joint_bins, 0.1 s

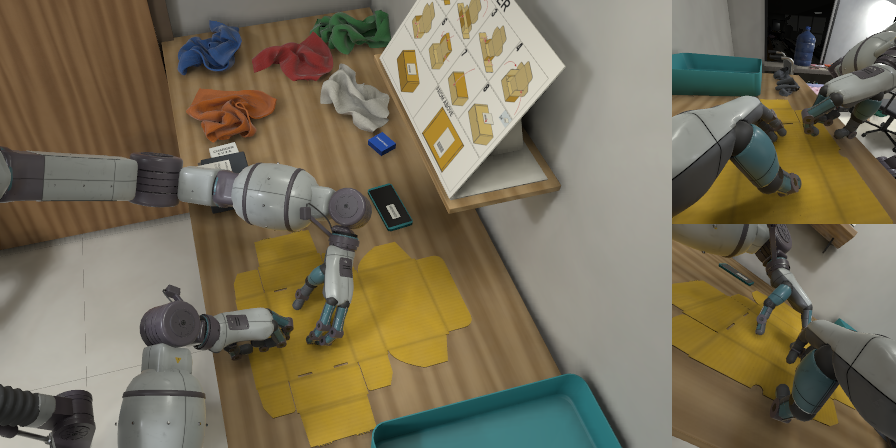R joints 56 34 -60 131 -1 -92 65, 577 -27 24, 20 0 -98, 98 1 20, 26, tips 24 26 133, 25 90 135, 8 54 93. L joints 75 22 -48 70 103 -91 -37, 678 11 27, -60 -16 -78, -12 99 -10, 76, tips 23 -10 153, 30 -106 155, 6 -106 154. Torso joints 443. Base. Camera 549 -699 1239, 16 61 -78, 96 -26 0

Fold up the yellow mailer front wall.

126 128 128 129 128 127 128 55 128 128 128 128 128 128 128 128 128 128 128 128 128 128 128 128 178 128 128 128 128 128 128 128 128 128 128 128 128 128
